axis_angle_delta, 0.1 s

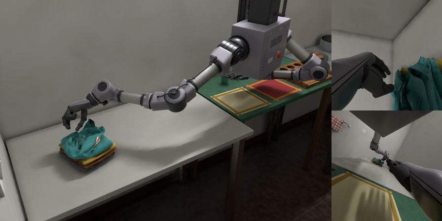R 108 -39 862, 9 60 -80, 36 72 59, 29, tips 55 104 74, 30 143 97, 5 154 102, -20 144 98, -44 122 85. L 407 882 928, -26 63 -73, -86 -50 -13, 26, tips 15 -26 124, 22 -67 126, 5 -67 125, -11 -40 66, -27 -38 60. Base. Camera -676 1438 1703, 58 -63 -52, -74 -67 -2

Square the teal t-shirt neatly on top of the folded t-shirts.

right position: 0.0 0.0 0.0; gripper: 2.9; index: 0.0 0.0 0.0; middle: 0.0 0.0 0.0; ring: 0.0 -0.1 0.0; little: 0.0 0.0 0.0
left position: 0.0 0.2 0.7; rotation: -0.28 -0.71 0.65 3.8; gripper: 2.6; thumb: 0.0 0.0 0.0; index: 0.1 0.0 0.0; middle: 0.0 0.0 0.0; ring: 0.0 0.0 0.0; little: 0.0 0.0 0.0
base: 0.0 0.0 0.0
